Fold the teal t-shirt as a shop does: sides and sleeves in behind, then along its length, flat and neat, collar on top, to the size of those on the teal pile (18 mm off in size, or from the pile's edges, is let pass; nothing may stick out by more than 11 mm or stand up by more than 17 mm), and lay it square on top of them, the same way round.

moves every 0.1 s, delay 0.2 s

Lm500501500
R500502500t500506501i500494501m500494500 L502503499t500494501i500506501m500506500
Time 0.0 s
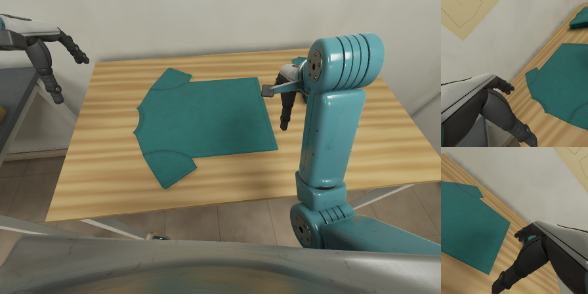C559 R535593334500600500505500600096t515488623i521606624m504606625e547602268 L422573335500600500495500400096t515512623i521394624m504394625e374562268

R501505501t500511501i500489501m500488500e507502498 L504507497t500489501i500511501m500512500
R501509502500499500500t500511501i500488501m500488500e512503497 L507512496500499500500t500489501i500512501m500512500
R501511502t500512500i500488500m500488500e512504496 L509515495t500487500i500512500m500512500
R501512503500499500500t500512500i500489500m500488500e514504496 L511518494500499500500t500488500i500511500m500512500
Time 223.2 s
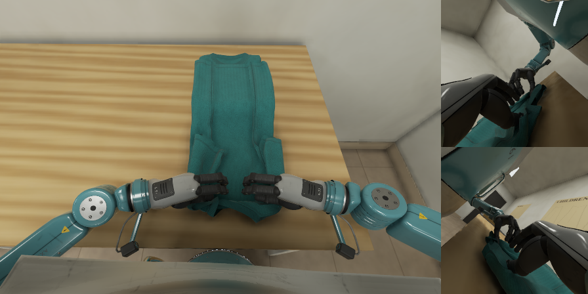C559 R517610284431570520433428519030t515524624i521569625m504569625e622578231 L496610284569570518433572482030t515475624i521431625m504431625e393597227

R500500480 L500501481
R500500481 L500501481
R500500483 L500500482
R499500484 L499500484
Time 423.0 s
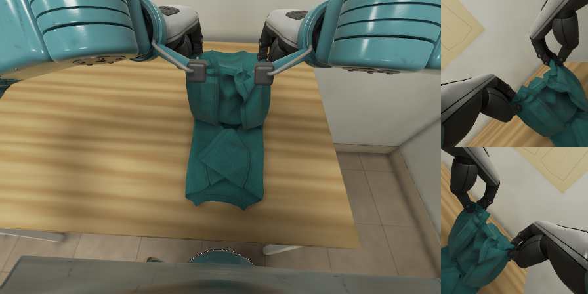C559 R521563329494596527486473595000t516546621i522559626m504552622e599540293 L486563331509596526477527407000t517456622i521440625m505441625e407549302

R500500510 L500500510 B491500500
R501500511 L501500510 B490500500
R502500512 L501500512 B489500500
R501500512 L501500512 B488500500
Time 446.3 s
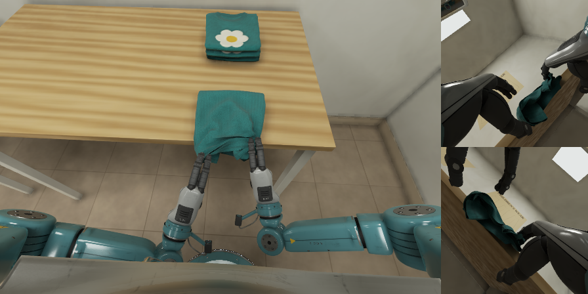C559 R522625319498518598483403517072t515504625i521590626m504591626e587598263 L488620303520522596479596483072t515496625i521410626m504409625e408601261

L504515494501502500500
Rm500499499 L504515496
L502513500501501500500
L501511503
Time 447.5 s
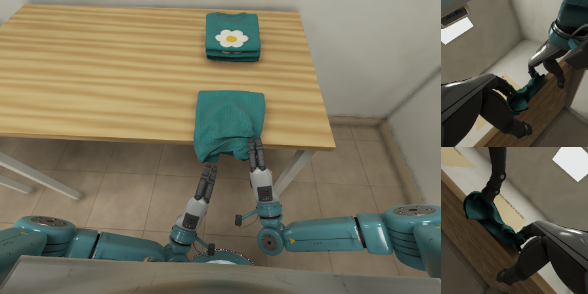C559 R522625319498518598483403517072t515504625i521590625m504590625e587598263 L491632303524518596479597487072t515496625i521410626m504409625e415605259

L500492508
Rm501500501 L500491507e496496508
L499490506
L499490506
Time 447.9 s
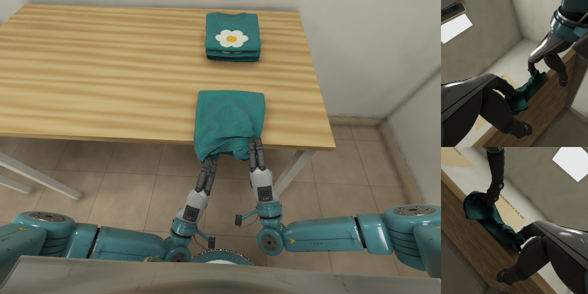C559 R522625319498518598483403517072t515504625i521590625m504590625e587598263 L491631307524518596479597487072t515496625i521410626m504409625e415604261

Rm500499500 L499489507
L499490508
L499491509
L499493509
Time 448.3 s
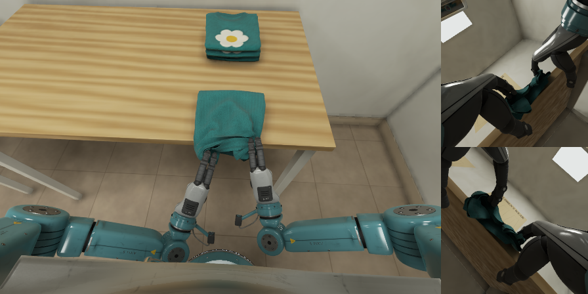C559 R522624319498518598483403517072t515504625i521591625m505591626e587598263 L490626310524518596479597487072t515496625i521410626m504409625e413602264

L498495510500499500500
Ri500495501 L498497510
L498499510500499500500
Rm499499500 L497501509500498500500
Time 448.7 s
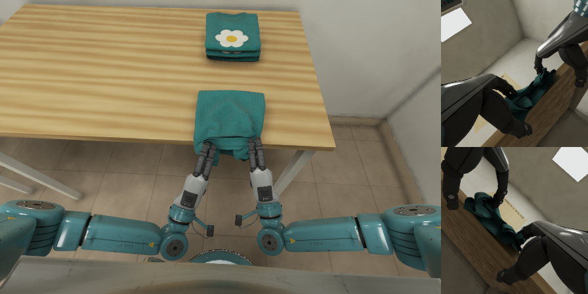C559 R522624319498518598483403517072t515504625i521590625m505591626e587598263 L490622314523518596479597487072t515496625i521410626m504409625e411600266

Rm499499499 L497502509
L497503508500499500500
Ri500495500 L497503507500499500500
L498503506
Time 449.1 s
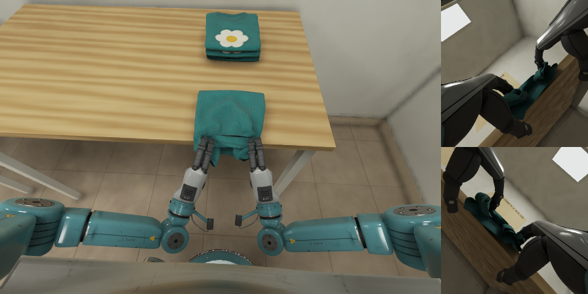C559 R522624319498518598483403517072t515504625i521590626m504590626e587598263 L489622318521518596479597487072t515496625i521410626m504409625e411600267

L498503505500499500500
hold
L499501501m500501500
Rm501500500
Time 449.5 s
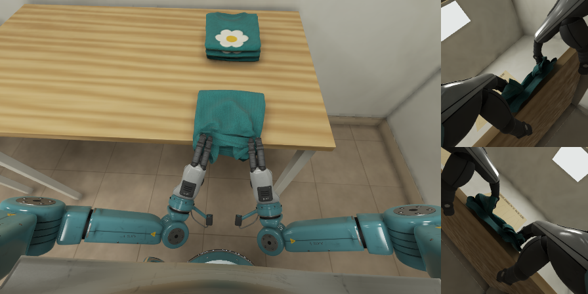C559 R522624319498518598483403517072t515504625i521590625m504590625e587598263 L488624320520518596479597486072t515496625i521410626m504409625e412600267

hold
Rm501500501
Li499501500
R500501500500500499500t500502500i500498500m500497500 Lt500498500i500503500m500503500
R500501501t500507500i500494500 L500499501500499499500t501493500i500505500
R500500502t500499500i499500500m500499500 L500498502501499499500t501500500i500501500m500501500
R500499502501501500500t500501500i500499500 L501499501501499499500t501500500
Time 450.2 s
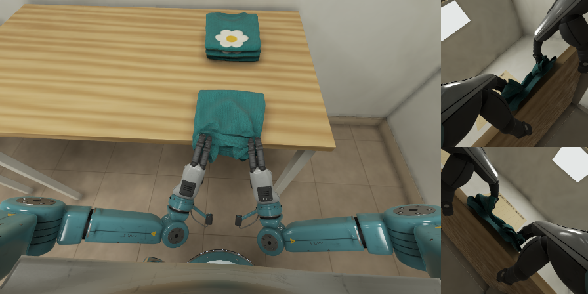C559 R522624319498517598482403516071t515504625i521591625m504590625e587598263 L487624321520518596479597486070t515496625i521410626m504410625e412600267

R500499501502501500500t500510500i500491501m500495500 L501499501502499500500t500490500i500508500m500505500
R500498501t500499500i500498500m500499500 L500499501502499500500t499500500i500501500m500501500
R500498501501500500500t500503500i500495500m500495500 L500498501502498500500t500497500i500504500m500505500
R500499501t500501500m500495500 L500498501i500501500m500501500
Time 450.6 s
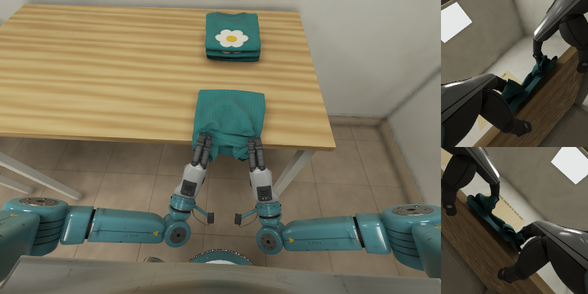C559 R522624319498515599482403514063t515510625i521588626m504588625e587598263 L488623321518515597480597488061t515490625i521414626m504413625e413600267

R500498501501500500500t500502500i500495500 L500499501500499500500t501489499i500508500m500504500
R499498501t500502500i500495500m500495500 L499499501500499500500t500499500i500503500m500503500
R500498501t500503500i500495500m500495500 L499498500t500496500i500504500m500505500
R500498501i500495500m500495500 L500498500501498500500i500504500m500505500
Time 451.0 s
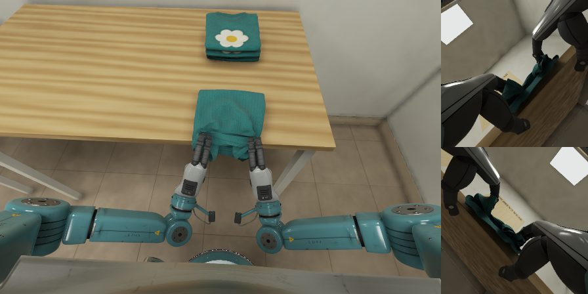C559 R522623320498514599482402513059t515511625i521586625m504584626e587598263 L487622322516514598480597489055t516486624i521417626m504415625e413600267

R500498501i500495500m500495500 L500499501t500496500i500505500m500505500
R499498500t500503500i500495500m500495500 L500499500499499500500i500505500m500505500
R499498500499500500500t500504500i500495500m500494500 L500498500498499500500t500491499i499506499m500504499
R500498500498500500500i500495500 L500498500498499500500t499500500i500502500m500501500
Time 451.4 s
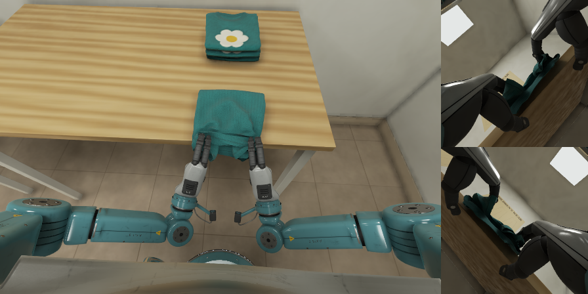C559 R522622320498514599482402513052t515513625i521582625m504579626e587598263 L487621322514513598481598490048t516484625i522421626m504421626e414601267

R500498500497500500500t500504500i500495500m500495500 L500498500498499500500t500497500i500505500m500505500
R500497500497500500500t500505499i500495500m500496499 L500498500496499500500
R500497500496500500500i500495500m500495499 L500497499495499500500t500496500i500506500m500505500e496497502
R499497500494500500500t500505500i500495500 L499497499494499500500t500496499m500502499
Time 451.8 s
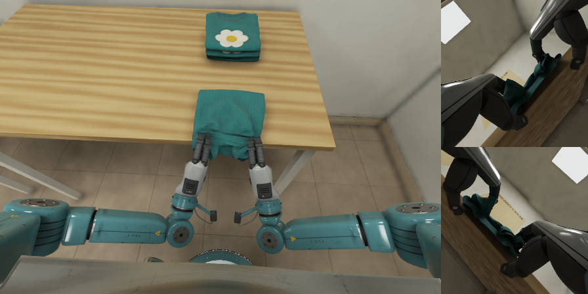C559 R522621320498517599482403516043t515518625i521578626m504575626e588597263 L487620322513516598481597486041t515480625i521424626m504424626e413600267

R499497500493500500500i500494500m500495500 L500497500493500500500t501480495i499514497m500507498
R500496499493500500500t500503500i500494500 L500496500493500500500t503466488i499524493m500513496
R500496499493500500500t500504500i500494500m500495500 L500496500494500500500t504464484i499527490m500515495
R500497500494500501500m500498499 L500498500494500501500t503474488i499523491m500513496
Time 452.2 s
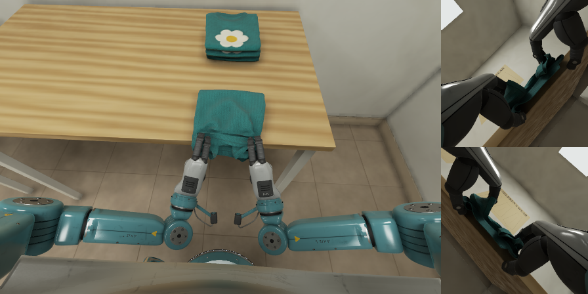C559 R521620320498525597482405525034t515523625i522573626m504571626e591596264 L487619321512526596481595477024t516469622i521431625m505429624e411599267

R499497501494500501500t501513497i499490497m500495498 L500499500493500501500i499524491m500510497
R499497501494500500500t500501500i499496500m500498500 L500499500493500501500m500510497
R500497500493500500500t500503500i499494499m500496500 L500499500493500501500t503479490i498525491m500511497
R500497500493500500500t499500501i500496500m500496500e505495503 L500499500493500501500t502479490m500512497
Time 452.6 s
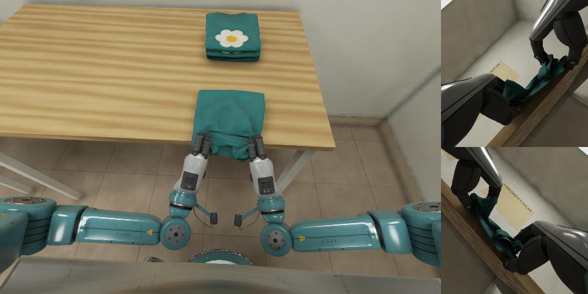C559 R521618319498534594483407534022t516530623i521568625m504567625e593595263 L487618321512534593481593468005t517456619i523436624m504436623e409598267

R500497501493500500500i500494500m500495500 L500498500493500501500t502477488i497526490m500512496
R500497501492500501500t500503500i500494500m500495500 L500498501492500500500t503478489
R500496501491500501500t500504500i500494500m500495500 L500498501490500500500t504475487i501527489m501513495
R500496501489500501500i500494499 L501498501488500501500t502474486
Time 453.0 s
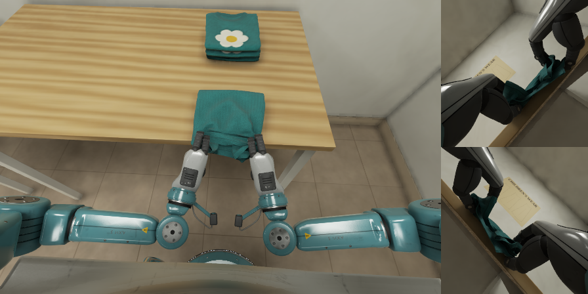C559 R521617319498544590483411543018t515531624i521565626m504563625e595593264 L488617321512543589480589459004t517457620i522438625m504438625e407597267

R500496502488500500500t500504500i500493499m500495499 L501497501487500501500t502472485m501514494
R499496501489500500500t500504500 L500497501488500501500i497527487e496495506
R499497501492500500500t501515495i499487496m500494498 L499499501491500501500t503471484
R500499500497500500500t503530487i498478491m500489495 L499501500497500501500m501514494
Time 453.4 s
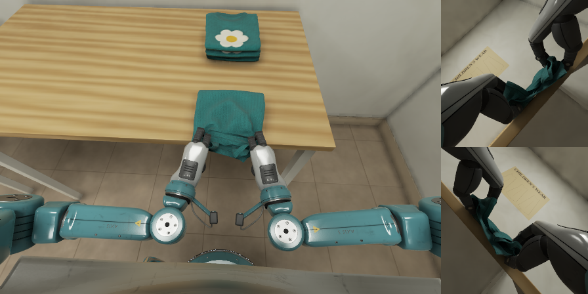C559 R521616320497556583484418555013t515533624i521562626m504560626e598591265 L488615321512556582480582447003t517458621i521439625m504439625e405596268

R501500499t505539479i498471486m501485493 L500501499
R501501498501500500500t505536480 L500501498m500514494
R501501498 L500500498500500500500
R500501499t505533481 L500500499
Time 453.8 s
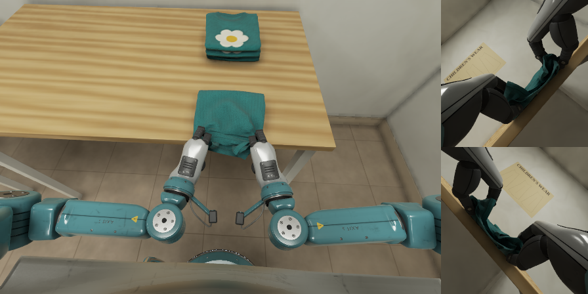C559 R521615319497561579484422560004t515540623i520560626m504559625e599590265 L488615321511561578479578442003t518458621i523440625m505440625e404595269

R500501499m500484492 Lt503470483i497527487
Ri498471486 L500500500
hold
Rt504533481
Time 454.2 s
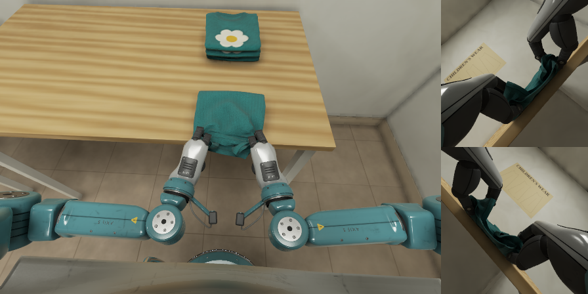C559 R521614319497561579484421560004t516541623i521560626m505559626e599590265 L488615321511561578479579442003t517458621i521440625m504440625e404595269

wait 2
R500499500 L499498500
R500496500499500500500 L499495501
R500494501e501496504 L500493501499500500500
R500492501499500500500e501496505 L500491501
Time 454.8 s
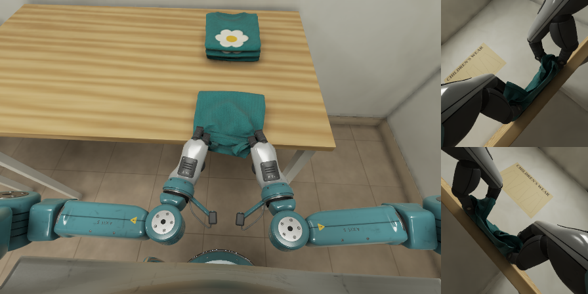C559 R521614319497561579484422560004t516541623i522559626m505559626e599590265 L488614320511561578479578442003t516458621i520440625m503440625e404595269

R500490501499500501500e501496504 L500490501499500500500
R501489501499500501500 L500489501
R501488502498500500500 L500488502498499500500m501514493
R500487503497501500500 L500487503497499500500
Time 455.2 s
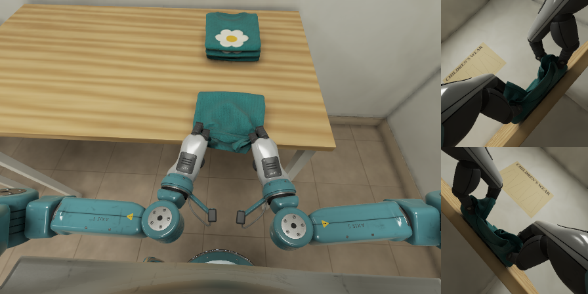C559 R521610319497562578485422561003t516540623i522559626m505559626e599589266 L488610321511562577478578441003t516458621i520440625m503440625e403594270

R500486504497500500500 L500486504497500500500
R500486504496500500500 L500485504497500500500
R501485505496500500500t504534481 L500485505496500500500
R500484506496500500500 L500484506496500500500e501492511
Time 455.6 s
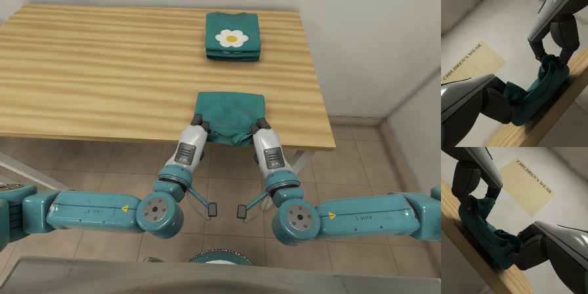C559 R521605320497566575485425565003t516540623i522559626m505559626e600587268 L488604322511565575479575438003t516458621i520440625m503440625e403593271

R500483506496500500500 L500483506496500500500
R500483507496500500500m499483492 L500483507496500501500
R501482507496500501500e500489512 L500482507496500501500i500527487m502514494
R501481507495500501500i497471486 L500481507495500500500
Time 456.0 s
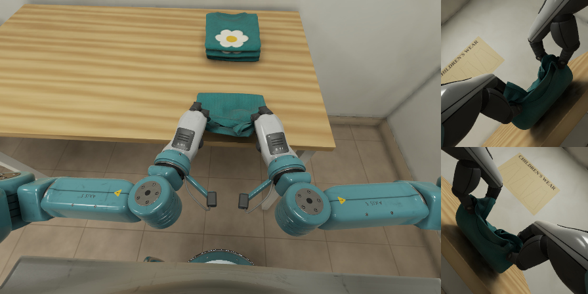C559 R521598323497570571485429569003t516540623i522559626m505559626e600584271 L488598325511570571478571433003t516458621i520440625m503440625e404590275

R501481507495500500500 L500481507495500500500
R500481508495500500500 L500480507495500500500t504469483m501514493
R500481508495500500500t505536480 L499480508495499500500e505488515
R500480508495500500500i498471485 L500480508495500500500
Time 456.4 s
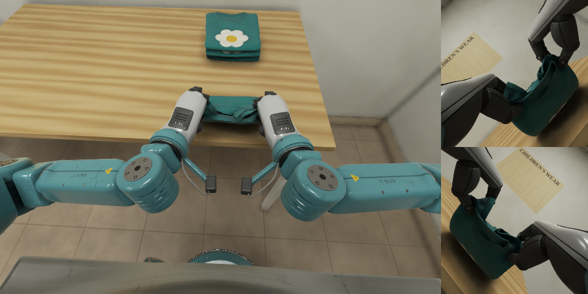C559 R521590326496575566485434574003t515540623i521558626m501557625e600579276 L488590327510575565478566428003t517458622i520441625m504441625e405587280

R501479508495500500500 L500480508495500500500i499527487
R501479508495500500500 L500480508495500500500
R500480508494500500500 L500479508495500501500
R500480508494500501500m504485493e496484513 L500480507494500501500t503468482
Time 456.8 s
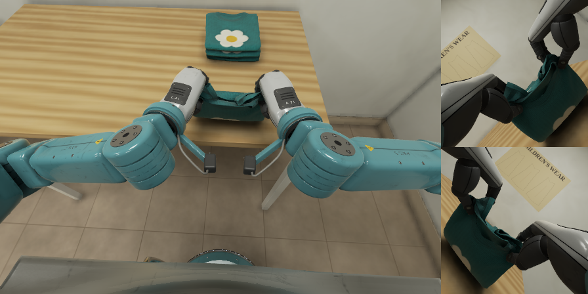C559 R521583329496579561485440578003t515539623i521558626m501557625e599574280 L488583330510579560478561424003t517459622i521441625m505441625e407582286

R501479507495501501500e497483512 L500480507494500500500i497527487
R500479506496501500500 L500479507495500500500
R500480506496500500500 L500479506496500500500
R501481506496500500500 L500480506496499500500t503467482m500515493
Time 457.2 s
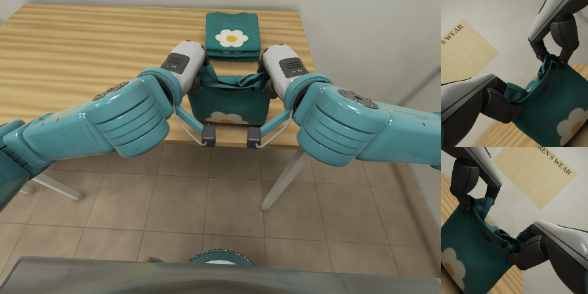C559 R521574331495584554486446583003t515539623i521558626m503557626e598568285 L488574333510584553477554419003t518459622i522441625m505441625e411577292

R501481506496500500500i498471485 L500481506497499500500
R500481505496500500500 L500481505497500501500e506484511
R500481505496500500500 L500481505497500501500i498528486
R500482505497500500500 L500482505496500500500t503466481
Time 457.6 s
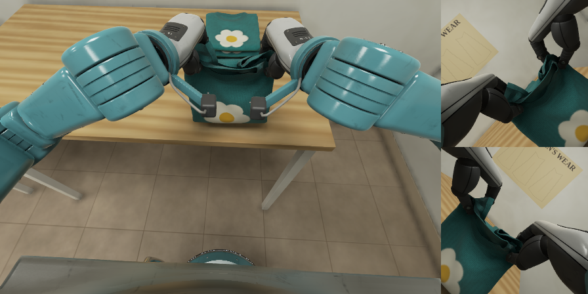C559 R522565334495588548486452587003t515539623i521557626m503557626e596563289 L488565336509587548478549415003t517459622i521442626m504441625e414572297

R500483504497500500500 L500483504496500500500
R500483503497500500500 L500483503497500500500
R500484503497500500500 L500484503498500500500
R500485502497500500500e498487505 L500485503498500500500
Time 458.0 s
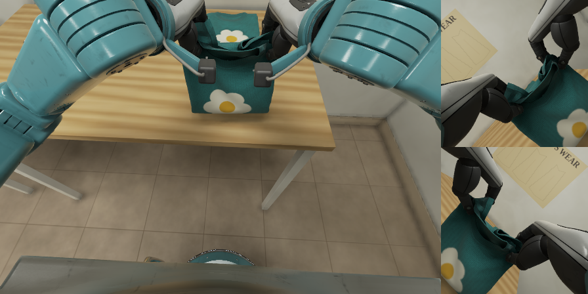C559 R521557336495590543486456589003t516539623i522557626m503557626e594558293 L488557337509590543477544413003t517459623i521442626m504441625e417566301

R500486502498500500500 L500486502498500500500
R501487502498500500500 L500486501498500500500
R501488502498500500500 L500488501498500500500e502486505
R500488501498500500500 L500489501498500500500e499484505
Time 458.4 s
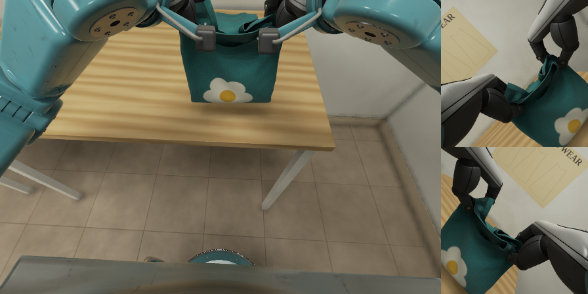C559 R521552337495591540486459590003t516539623i522557626m503557626e592553295 L488551338509591540477541412003t517459623i521442626m504441625e420562304

R500490501498500500500 L499490501e498485504
R500491501 L499490501499500500500e498486503
R500492501499500500500e500491501 L500492501498500500500e498487502
R500493500e502489500 L500493501e498488502
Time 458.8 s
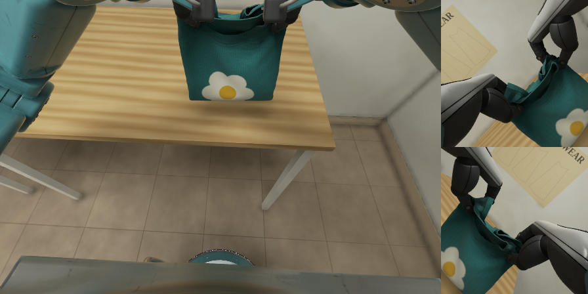C559 R522546337495593537486462592003t516539623i522557626m503557626e590549296 L488546339509592538477539411003t517459623i521442626m504442625e420555305

R501496500499500500500e502493500
Re501498500
hold
R500500500
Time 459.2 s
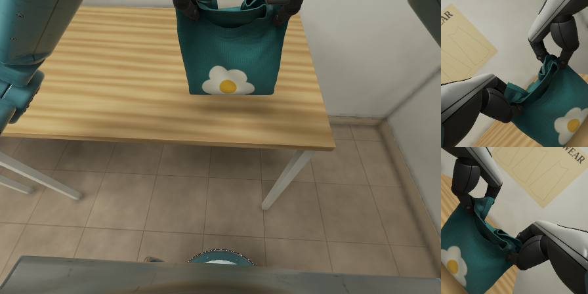C559 R522544337495593536486463592003t516539624i522557626m503556626e591546297 L488544339509593536477537410003t517459623i521442626m504442625e419551306

hold
hold
hold
hold
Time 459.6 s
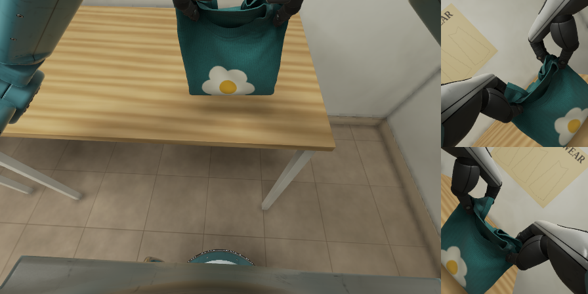C559 R522544337495593536486463592003t516539624i522557626m503556626e591546297 L488544339509593536477537410003t517459623i521442626m504442625e419551306

hold
hold
hold
B501500500
B508500500
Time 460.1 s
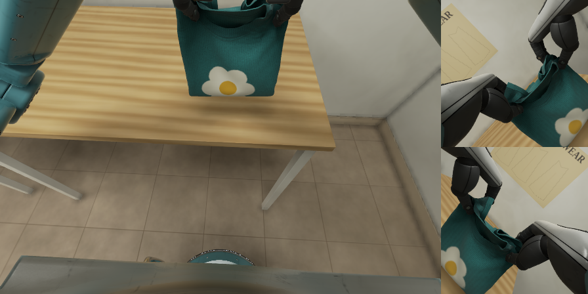C559 R522544337495593536486463592003t516539624i522557626m503556626e591546297 L488544339509593536477537410003t517459623i521442626m504442625e419551306

B521500500
B534500500
B544500500
B552500500
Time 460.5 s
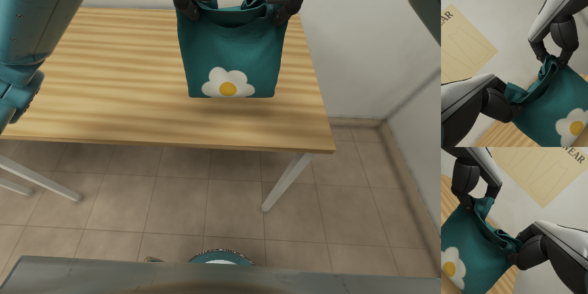C559 R522544337495593537486463592003t516539624i522557626m503556626e591546299 L488543339509593536477538410003t517459623i521442626m504442625e420551309

B558500500
B560500500
B560500500
B558500500
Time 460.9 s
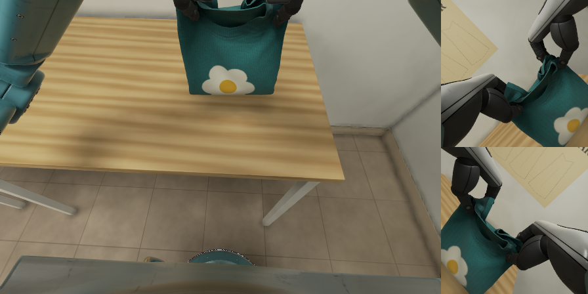C559 R522544337495593536486463592003t516539624i522557626m503556626e591546297 L488544339509593536477537410003t517459623i521442626m504442625e419551307

B553500501
B545500501
B535500500
B523500500
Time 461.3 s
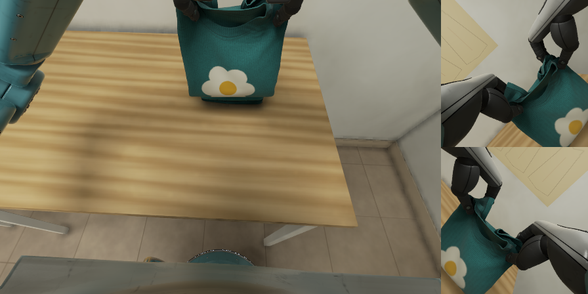C559 R522544337495593536486463592003t516539624i522557626m503556626e591546296 L488544339509593536477537410003t517459623i521442626m504442625e419551306

B510500500
hold
hold
hold
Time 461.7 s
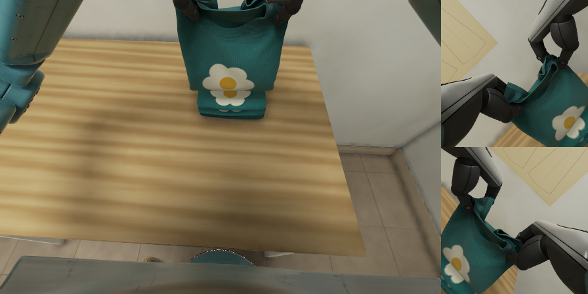C559 R522544337495593536486464592003t516539624i522557626m503556626e591546296 L488544339509593536477537410003t517459623i521442626m504442625e419551306

hold
hold
hold
hold
